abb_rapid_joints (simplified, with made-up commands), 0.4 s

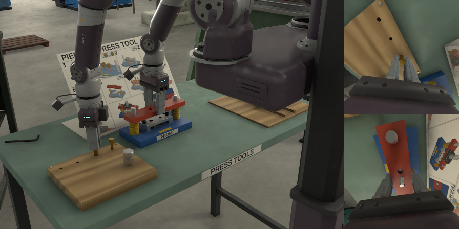R joints -29 62 26 64 0 28 122, 466 38 64, 0 0 -100, 100 -4 0, 50. L joints 16 53 41 70 0 16 -149, 437 294 39, -1 0 -100, 72 -69 0, 17. Torso joints 889. Base. Camera -466 813 594, 67 -61 -42, -68 -73 -2
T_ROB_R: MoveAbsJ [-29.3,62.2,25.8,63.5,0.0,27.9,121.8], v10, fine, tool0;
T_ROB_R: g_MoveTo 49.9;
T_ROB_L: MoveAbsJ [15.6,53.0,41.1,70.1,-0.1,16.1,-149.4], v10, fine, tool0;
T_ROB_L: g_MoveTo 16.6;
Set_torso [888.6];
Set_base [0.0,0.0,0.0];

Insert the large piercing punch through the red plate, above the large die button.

T_ROB_R: MoveAbsJ [-29.3,62.7,25.5,63.1,0.2,28.4,121.7], v10, fine, tool0;
T_ROB_R: g_MoveTo 59.9;
T_ROB_L: MoveAbsJ [15.6,53.2,41.0,69.9,-0.3,16.2,-149.3], v10, fine, tool0;
T_ROB_L: g_MoveTo 0.0;
Set_base [0.1,0.0,0.0];
